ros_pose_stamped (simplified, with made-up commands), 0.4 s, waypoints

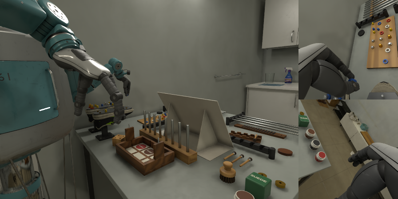R 409 -5 326, 0 0 -100, 100 0 0, 96, tips 15 -12 123, 21 106 124, 4 106 125. L 20 681 250, 0 0 -100, 16 -99 0, 1, tips 15 -35 125, 16 -58 126, 7 -44 65. Base. Camera 668 -268 416, -44 88 -18, 90 44 -4
right_pose: {position: {x: 0.4091, y: -0.0046, z: 0.3258}, orientation: {x: 0.707, y: 0.707, z: 0.000, w: 0.000}}
right_gripper: {position: 0.0960}
right_thumb: {thumb_x: 0.0150, thumb_y: -0.0120, thumb_z: 0.1231}
right_index: {index_x: 0.0212, index_y: 0.1056, index_z: 0.1243}
right_middle: {middle_x: 0.0040, middle_y: 0.1063, middle_z: 0.1253}
left_pose: {position: {x: 0.0204, y: 0.6814, z: 0.2500}, orientation: {x: 0.997, y: 0.080, z: 0.001, w: 0.001}}
left_gripper: {position: 0.0013}
left_thumb: {thumb_x: 0.0155, thumb_y: -0.0345, thumb_z: 0.1249}
left_index: {index_x: 0.0157, index_y: -0.0576, index_z: 0.1262}
left_middle: {middle_x: 0.0068, middle_y: -0.0442, middle_z: 0.0651}
base: {forward: 0.0000, left: 0.0000, turn_left: 0.000}

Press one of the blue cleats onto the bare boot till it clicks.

right_pose: {position: {x: 0.4091, y: -0.0042, z: 0.3256}, orientation: {x: 0.707, y: 0.707, z: 0.000, w: 0.000}}
left_pose: {position: {x: 0.0202, y: 0.6812, z: 0.2492}, orientation: {x: 0.997, y: 0.083, z: 0.000, w: 0.001}}
left_gripper: {position: 0.0000}
left_thumb: {thumb_x: 0.0167, thumb_y: -0.0428, thumb_z: 0.1228}
left_index: {index_x: 0.0165, index_y: -0.0496, index_z: 0.1240}
left_middle: {middle_x: 0.0068, middle_y: -0.0442, middle_z: 0.0652}
base: {forward: 0.0000, left: -0.0982, turn_left: 0.057}
